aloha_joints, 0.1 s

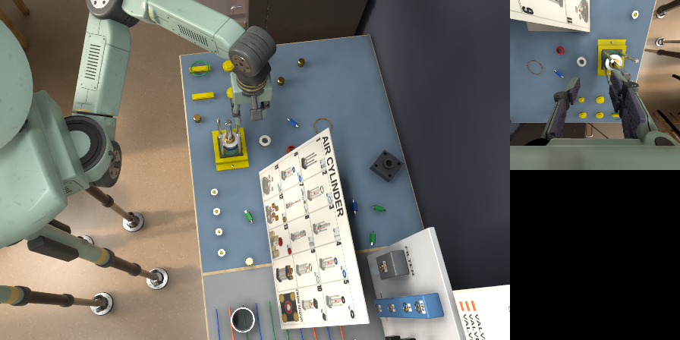R joints -58 114 67 112 58 101 45, 613 -40 1031, -1 0 -100, -95 30 1, 50. Torso joints 617. Base. Camera 403 -451 1938, 16 28 -95, 90 -44 2
[-1.009, 1.983, 1.161, 1.959, 1.016, 1.759, 0.788, 0.41, 0.617, 0.000, 0.000, 0.000]

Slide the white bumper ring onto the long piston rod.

[-0.943, 1.942, 1.267, 1.923, 1.112, 1.705, 0.813, 0.41, 0.617, 0.000, 0.000, 0.000]
